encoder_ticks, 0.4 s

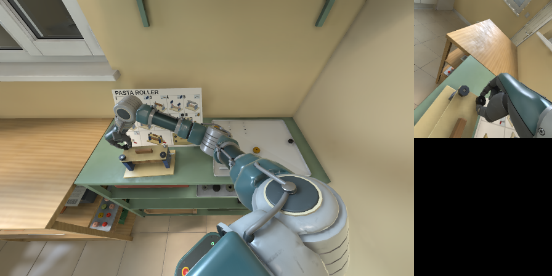R joints 54 21 -46 83 57 -75 -12, 623 4 123, -1 -3 -100, 59 80 -2, 9, tips 13 29 124, 15 63 125, 6 44 70, -10 40 62, -21 39 57. Torso joints 721. Base. Head -39 50. Camera 115 -52 617, 50 -40 -77, -63 -78 0
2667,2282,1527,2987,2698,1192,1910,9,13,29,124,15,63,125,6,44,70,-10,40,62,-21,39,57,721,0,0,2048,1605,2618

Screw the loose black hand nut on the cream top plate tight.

2620,2209,1503,3092,2264,1020,2550,0,18,42,121,17,51,121,6,44,66,-9,40,58,-21,39,54,721,0,0,2048,1605,2618
